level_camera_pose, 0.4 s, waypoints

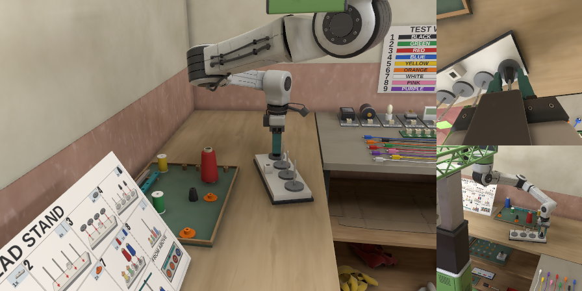R 180 481 1141, 0 100 0, 17 0 98, 35. Base. Camera 548, -2 38 93, 100 4 0
R545620535500600500517500598035 B500500500

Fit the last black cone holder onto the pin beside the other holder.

R545618535500600500517500598040
